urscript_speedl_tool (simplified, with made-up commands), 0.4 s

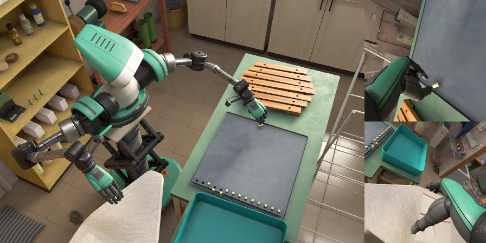R -358 1178 635, 0 100 0, 80 0 -61, 96, tips 15 -12 123, 21 106 124, 4 106 125, -12 107 122, -28 104 102. L 324 1386 1126, 34 93 14, -44 2 90, 9, tips 15 -30 124, 15 -64 126, 7 -44 75, -10 -40 66, -21 -39 59. Base. Camera 1449, -5 77 63, 100 6 0

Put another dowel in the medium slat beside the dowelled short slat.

right: speedl(in_tool([0.000, 0.000, 0.000, 0.00, 0.00, 0.00]), a=5)
right: rq_move(0)
right: set_thumb([0.000, 0.000, 0.000])
right: set_index([0.000, 0.000, 0.000])
right: set_middle([0.000, 0.000, 0.000])
right: set_ring([0.000, 0.000, 0.000])
right: set_little([0.000, 0.000, 0.000])
left: speedl(in_tool([0.002, 0.003, 0.026, 0.15, -0.62, 0.25]), a=5)
left: rq_move(230)
left: set_thumb([0.000, 0.000, 0.000])
left: set_index([0.000, 0.000, 0.000])
left: set_middle([0.000, 0.000, 0.000])
left: set_ring([0.000, 0.000, 0.000])
left: set_little([0.000, 0.000, 0.000])
set_base([0.000, 0.000, 0.000])
